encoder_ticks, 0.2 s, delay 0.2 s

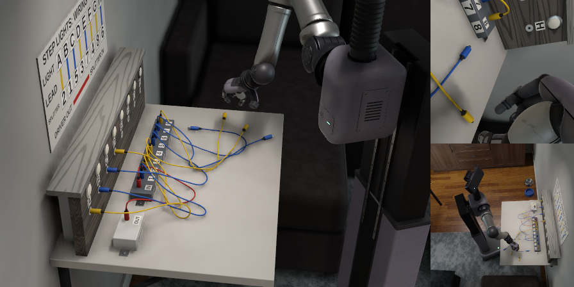R joints 6 122 109 137 6 57 -66, 211 -470 107, -22 -38 -90, 81 -58 5, 16, tips 12 20 104, 13 59 105, 5 37 62, -8 34 55. Torso joints 833. Base. Camera 782 1289 1213, -23 -79 -57, -96 27 2
2115,3439,3285,3611,2111,2701,1302,16,12,20,104,13,59,105,5,37,62,-8,34,55,833,0,0,2048

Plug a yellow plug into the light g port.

2052,3207,3261,3551,2038,2970,1234,16,12,20,104,12,59,105,5,37,62,-8,34,55,833,0,0,2048
